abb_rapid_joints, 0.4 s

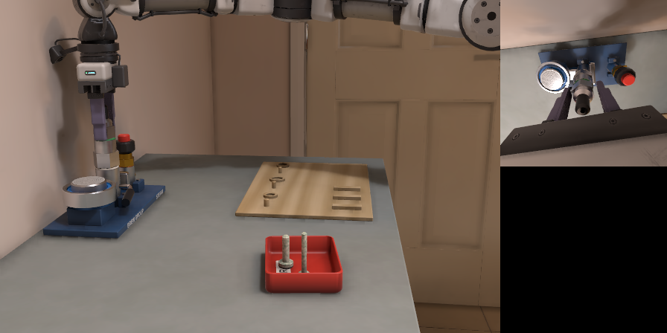R joints 25 97 -96 59 -81 88 -153, 900 56 153, 0 1 -100, 13 -99 -1, 47. Torso joints 659. Base. Camera 474 1038 360, 16 -95 -26, -99 -16 -2
MoveAbsJ [24.5,96.8,-95.5,58.7,-81.2,88.5,-153.4], vmax, fine, tool0;
g_MoveTo 47.4;
Set_torso [658.8];
Set_base [0.0,0.0,0.0];

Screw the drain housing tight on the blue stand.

MoveAbsJ [24.5,96.8,-95.5,58.6,-81.2,88.4,-152.5], vmax, fine, tool0;
g_MoveTo 0.1;
